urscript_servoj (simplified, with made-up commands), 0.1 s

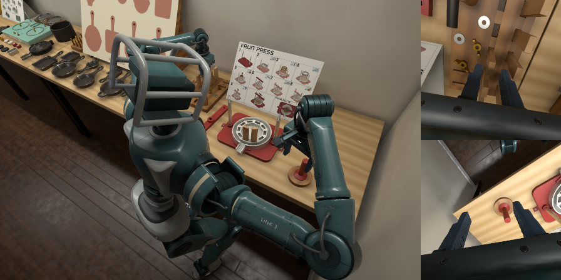R joints 154 70 -114 122 -52 110 -126, 288 -299 294, 1 1 -100, 0 100 1, 69. L joints 121 68 -120 91 -80 90 -141, 456 432 131, 0 1 -100, -33 94 1, 29. Torso joints 306. Base. Camera -122 -503 896, 33 55 -77, 80 -59 -8
right: servoj([2.6946, 1.2297, -1.9961, 2.1276, -0.9160, 1.9126, -2.2066])
right: rq_move(96)
left: servoj([2.1111, 1.1929, -2.0902, 1.5842, -1.3911, 1.5630, -2.4674])
left: rq_move(188)
set_torso([0.306])
set_base([0.000, 0.000, 0.0000])

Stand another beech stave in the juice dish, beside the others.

left: servoj([2.0955, 1.1957, -2.0933, 1.5907, -1.3983, 1.5451, -2.4646])
set_base([0.000, 0.000, 0.0001])
